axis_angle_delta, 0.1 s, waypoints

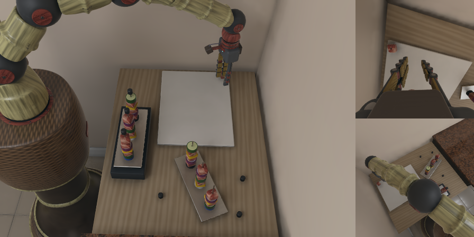R 765 147 111, 0 0 -100, 14 -99 0, 40. Base. Camera 439 -770 1138, 9 58 -81, 99 -13 1

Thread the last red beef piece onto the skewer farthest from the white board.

position: 1.4 4.4 -1.4; rotation: 0.57 -0.75 0.33 0.6
base: 0.1 0.0 0.0
